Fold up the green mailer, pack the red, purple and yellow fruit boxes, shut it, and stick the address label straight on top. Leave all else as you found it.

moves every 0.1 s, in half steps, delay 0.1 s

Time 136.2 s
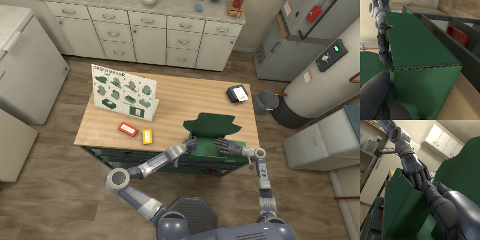C562 R593771332436577503427438529028t549606574i527643597m504654602r483645597l460623585e656768253 L541765346504571570400500505012t510465623i521438623m505438624r487436621l472434609e452700275

hold
Lt505498501i501494502m499503501r500503501l500505500
hold
Rl497491509 Lt504498501m500499500r500504500l500505500
Li500501500m500501499r500503500l500502500
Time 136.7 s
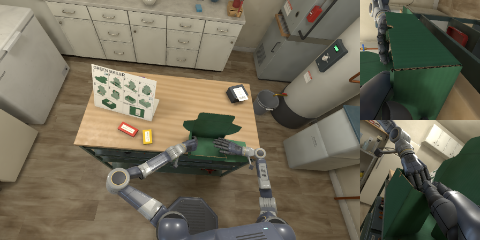C562 R593771332436577503427438529028t549606574i527643597m504654602r483645597l460623585e656768253 L541765346504571570400500505013t513465624i521434625m504439626r487439622l472438609e452700275

L498508503t502484494i500509498m501505498
Lt504472486i499516495m501510496r500504499
Lt505467482i499516494m501511496r501506498
Lt504470484m500509496r501506498
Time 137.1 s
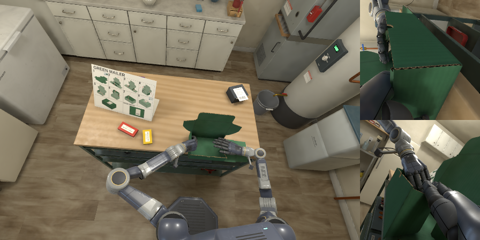C562 R593771332436577503427438529028t549606574i527643597m504654602r483645597l460623585e656768253 L540766346504572570400500505005t515461623i521441623m505441624r487441622l473440609e452700275

Lt504469484m500510496l500501500
hold
Rt502499500
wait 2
Rt501499501 L502504501t502480492i500506498m500506498r500504499
